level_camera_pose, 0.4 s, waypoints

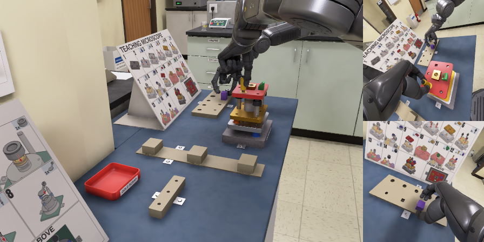R 158 389 1192, -12 95 -29, -92 0 39, 36, tips 15 21 124, 23 72 125, 6 72 125, -10 40 66, -21 39 60. L 165 256 869, 17 98 5, 38 -2 -93, 4, tips 16 -33 124, 16 -58 126, 6 -45 63, -10 -43 56, -22 -42 51. Base. Camera 439, -1 40 92, 100 2 0
R540597548488595471408500539036t500500500i500500500m500500500r500500500l500500500 L541564467517598505538498407004t500500500i500500500m500500500r500500500l500500500 B500500500

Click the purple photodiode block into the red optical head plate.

R539599548487595472408500540036r501500500l500499500 L541564467517598505538498407000t501489497i502511496
